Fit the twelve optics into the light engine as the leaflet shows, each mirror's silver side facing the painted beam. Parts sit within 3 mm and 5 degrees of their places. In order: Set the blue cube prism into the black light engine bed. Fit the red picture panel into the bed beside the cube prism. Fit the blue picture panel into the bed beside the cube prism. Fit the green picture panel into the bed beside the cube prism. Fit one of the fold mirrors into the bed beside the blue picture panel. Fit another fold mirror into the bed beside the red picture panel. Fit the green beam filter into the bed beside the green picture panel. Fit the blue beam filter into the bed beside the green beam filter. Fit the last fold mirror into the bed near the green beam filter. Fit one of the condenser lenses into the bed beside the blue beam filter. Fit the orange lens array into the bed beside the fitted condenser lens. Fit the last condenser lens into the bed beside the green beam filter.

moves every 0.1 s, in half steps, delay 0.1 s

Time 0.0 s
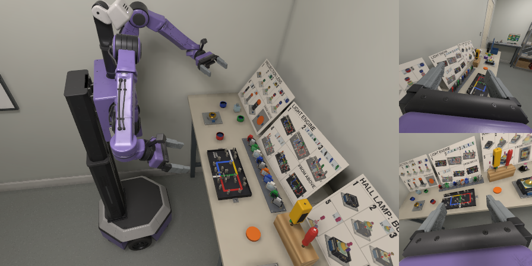C544 R496674401583550526524511404094e444602458 L532662536559507420419514442094e435608559

hold
B498500495
B493500483
B487500466
R494500495 L495498494 B480501451
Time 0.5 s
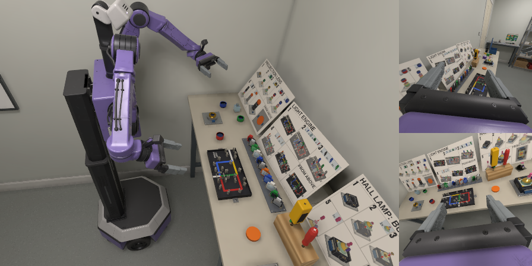C544 R492674399583550524521511403094e442602457 L532663532556507418418513445094e435608559

L494496492 B475501439
R491500494 B472502432
B472502429
R498498501 B472502431
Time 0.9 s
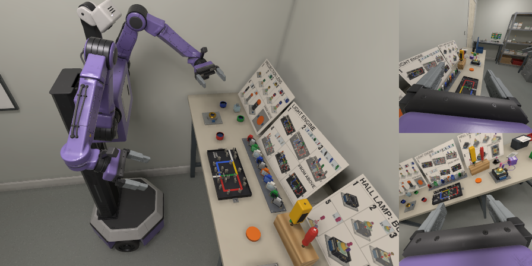C544 R461674381586550508503511401094e425602448 L525662504540508409409514461094e436608550

B474502438
B478501448
B484501461
R504500502 B491501477
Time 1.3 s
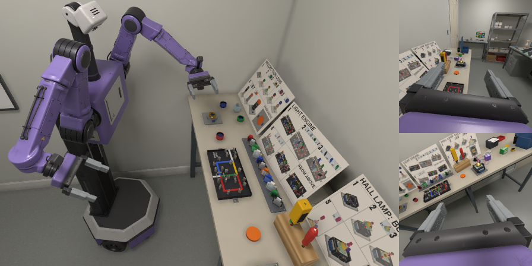C544 R429674370587550493486511402094e405602442 L514662481524508403404514477094e434608540

R508500504 B498500489
R511500505 L508504504 B506500488
L506502505 B514500473
R504502499 L504502499 B521500456
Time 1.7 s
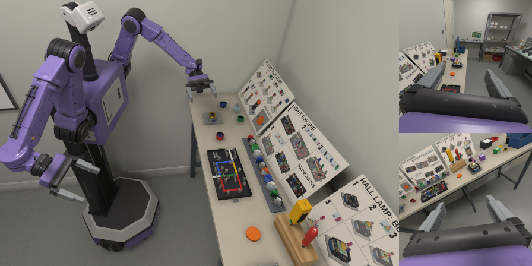C544 R424674369586550489481511402094e401602441 L513662475520507402403514482094e435608538

R501502494 B527499442
L501502492 B531498432
R499502496 B534498427
L500500497 B534498428
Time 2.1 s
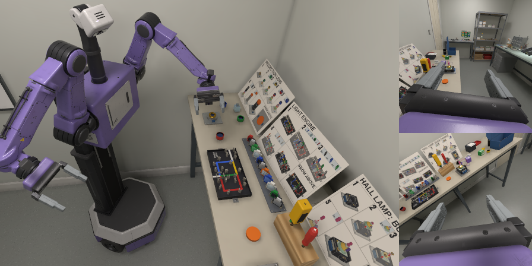C544 R413674360583550474464511407094e402602436 L519662449502507400401514499094e451608526

B532498432
B528498440
B523499452
B516499467
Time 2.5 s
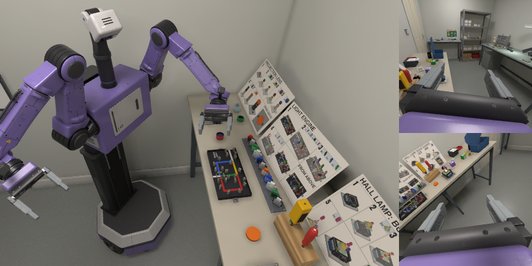C544 R400674352576550459447511416094e403602429 L521663420483508402402513518094e469608508

B508500483
L499498508
R499496506
hold
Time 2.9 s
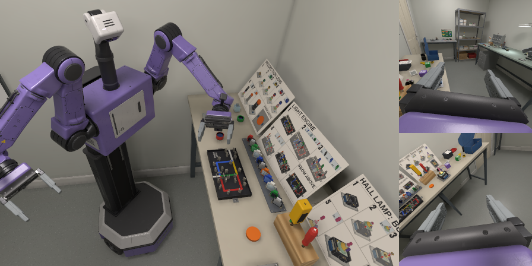C544 R396674351574550456444511418094e403602427 L520662413479508403403513522094e474608501

hold
hold
hold
R500500500
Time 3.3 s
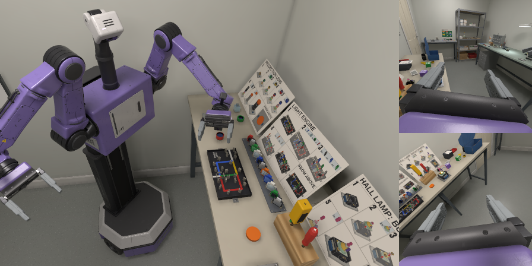C544 R396674351575550456444511418094e404602428 L521662413479508402403513522094e474608502

hold
hold
hold
hold
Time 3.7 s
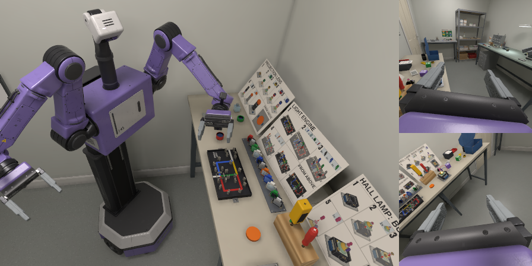C544 R396674351575550456444511418094e404602427 L521662414479507402403514522094e474608502

hold
L503500498498498501500
L509502496500494503500e514500512
L519504492499490506500e524500522
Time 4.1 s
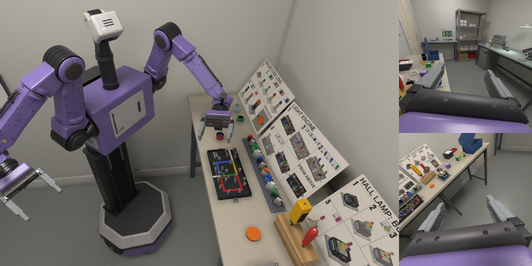C544 R396674351575550456444511418094e404602427 L521662413480507402403513521094e474608502

L526506488500486507500e533500535
L531508485499482508500e540502542
L538510485501476509500e549506551
L541510485503474510500e556510561
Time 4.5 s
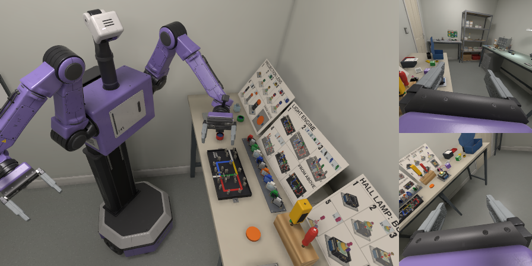C544 R396674351575550456444511418094e404602427 L525663411487506401401510513094e479609506

L546512489505472511500e560514570
L550510494510472510500e565522579
L553510501511470509500e568530587
L556508509516470508500e567538592
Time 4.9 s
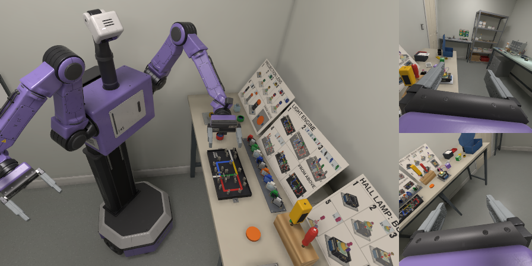C544 R396674351575550456444511418094e404602427 L532665409502509400400504498094e489611517

L557504521519472509500e563546598
L559502534522472506500e559554603
L561498547525474507500e553562605
L563498563526476506500e548570604
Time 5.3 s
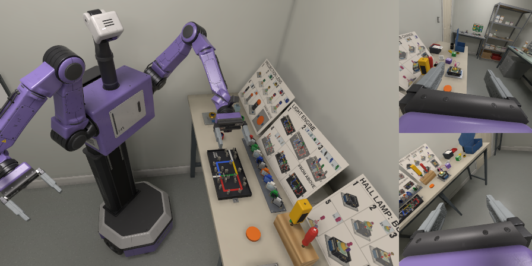C544 R396674351575550456444511418094e404602427 L542666412518519403402501482094e500618532

L565496576527478507500e539574602
L566496591527480507500e531578601
L562498603527482507500e520580596
L558500611526482508500e511580591
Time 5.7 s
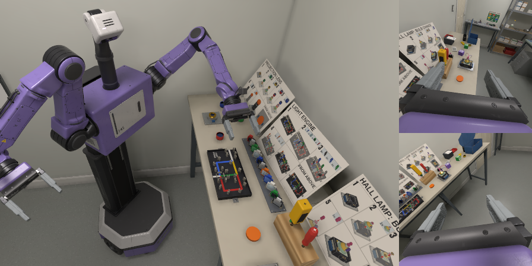C544 R396674351575550456444511418094e404602427 L553665424529533410405501470094e507629549

L553502617527484510500e503576582
L546504618524486510500e497570574
L539506612523488511500e494564564
L531508604518490512500e490556554
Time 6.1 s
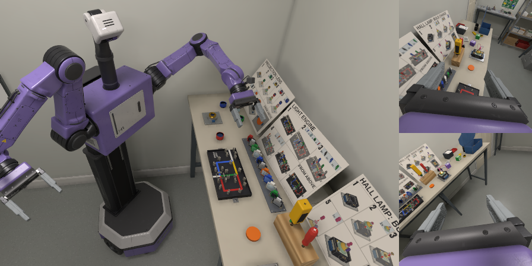C544 R396674351575550456444511418094e404602428 L561665443535547419408502462094e509642563

L524510591515492511500e490550544
L517508574511494509500e489538535
L511506556510496507500e494528522
L506504535506496505500e495516514
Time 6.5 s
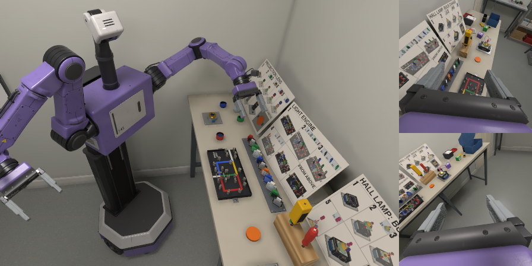C544 R396674351575550456444511418094e404602427 L566666457536555424409501458094e507651571

hold
hold
hold
L500500500
hold
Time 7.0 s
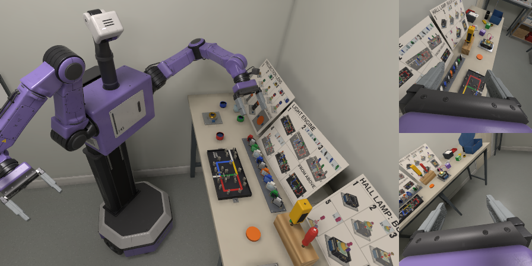C544 R396674351575550456444511418094e404602427 L566667460536557426410500457094e506653573

hold
L500506510500492500460
L501512522500484500460
L501520539502472499460
L499524550503464500479
L501528559501456502500
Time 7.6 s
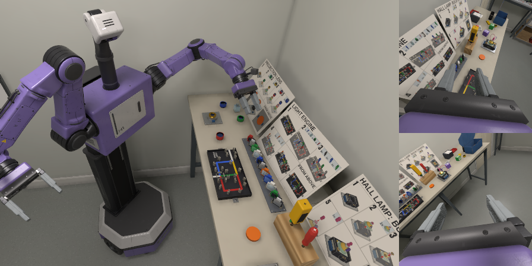C544 R396674351575550456444511418094e404602427 L566668463541557429413500450045e505654575

L500530562501452502500
L501532563501450502500
L502530565502450499500
L502532565501450502500
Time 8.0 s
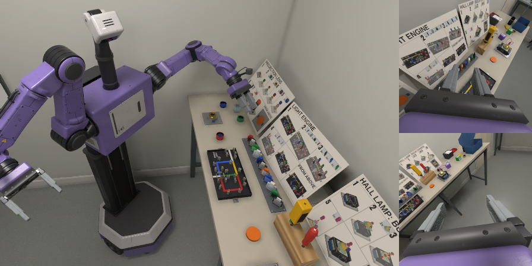C544 R396674351575550456444511418094e404602427 L567673473557558442429500430034e502659580

L502530565501450502500
L502532565501450502500
L502530565501450502500
L502530565501450502500
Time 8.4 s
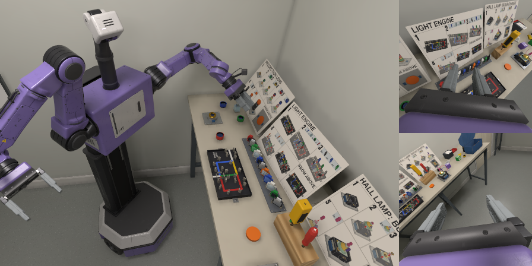C544 R396674351575550456444511418094e404602427 L567678484570559460451500413034e500664583

L501532566501450502500
L501532566501450502500
L501532566501450502500
L501532566501450502500
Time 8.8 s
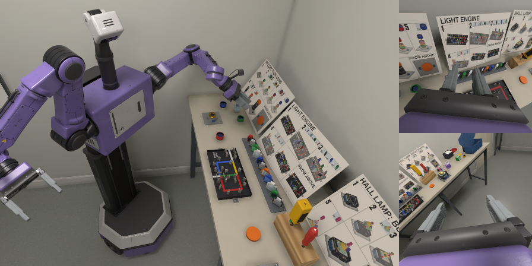C544 R396674351575550456444511418094e404602427 L568683494578559480476499403034e499666584

L501532566501450502500
L501534566502450503500
L501534566502450503500
L502532565502450503500
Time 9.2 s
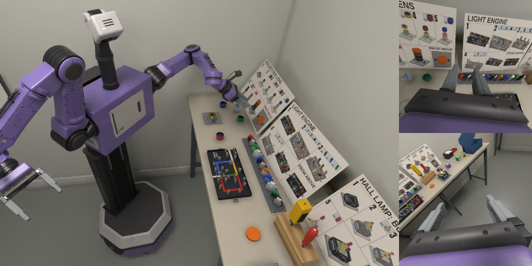C544 R396674351575550456444511418094e404602427 L568688505580560502504499400034e499666583

L502532565501450502500
L501532566501450502500
L501532566501450502500
L500530564501450502500
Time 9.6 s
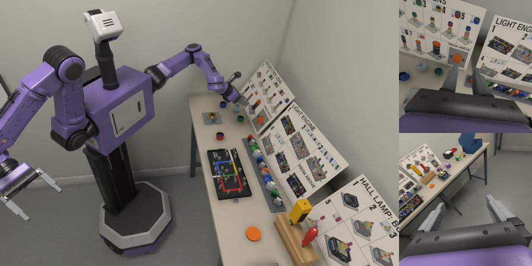C544 R396674351575550456444511418094e404602427 L569694516576561525531500405034e501664582

L501532566501450502500
L500532564498450501500
L501532566498450501500
L502530565498450501500
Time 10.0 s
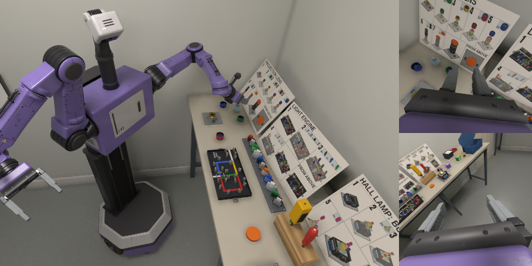C544 R396674351575550456444511418094e404602427 L569699526565561545556500417034e502661580

L501530563501452502500
L500532564501452502500
L500532564500452500500
L501532566498450501500
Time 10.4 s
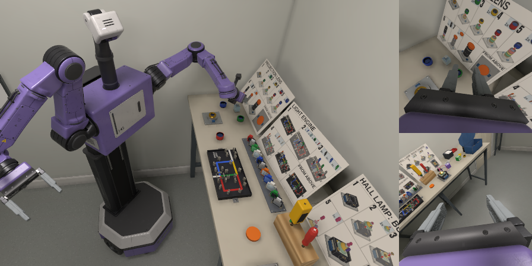C544 R396674351575550456444511418094e404602427 L570704537551562560577500436034e504660578

L501530566498450501500
L502530565498450501500
L501530563498450501500
L501532563498450501500
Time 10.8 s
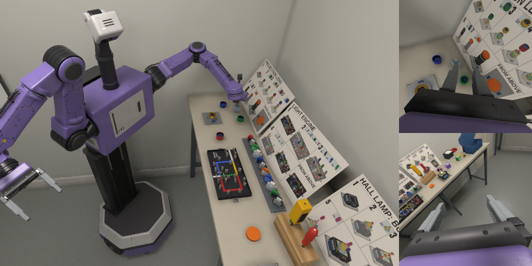C544 R396674351575550456444511418094e404602427 L570709548532563571592500460034e505659576

L500532564500452500500
L500532564500452500500
L501532566500452500500
L502536565497452500500
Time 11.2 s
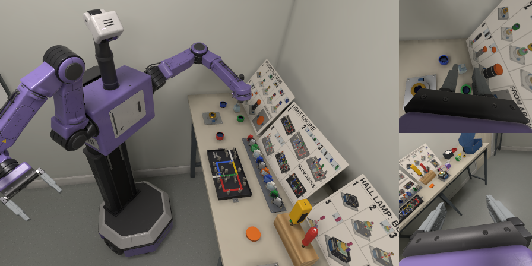C544 R396674351575550456444511418094e404602427 L571714558511563577599500487034e507660574

L502540565497452500500
L503548562499452498500
L501556556500456500500
L500558544500466500500
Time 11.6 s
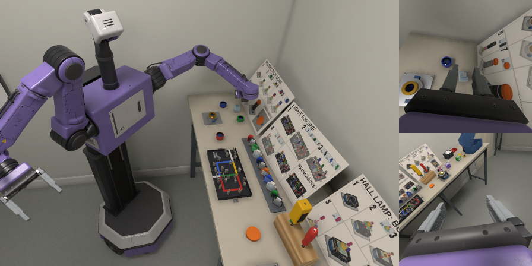C544 R396674351575550456444511418094e404602427 L571721569489564576599500514034e510662572

L499554530500478500500
L499536516
L499520506499496498500
hold
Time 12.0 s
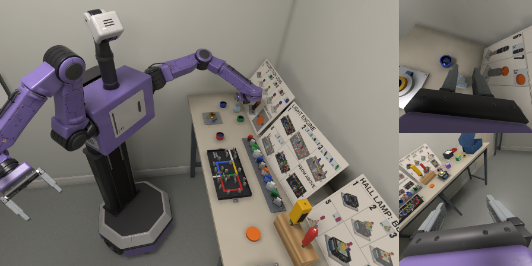C544 R396674351575550456444511418094e404602427 L571730575477564574596500530034e513666569

hold
L500500500
hold
L500500500500502500500
L500500497500506500500
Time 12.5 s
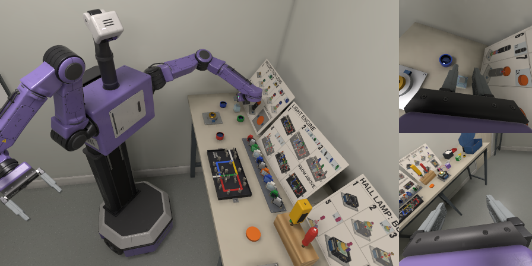C544 R396674351575550456444511418094e404602427 L571731575477564573595500530034e513666569

L500500497500510500500
L500500497500512500500
L500502497500510500500
L499506498
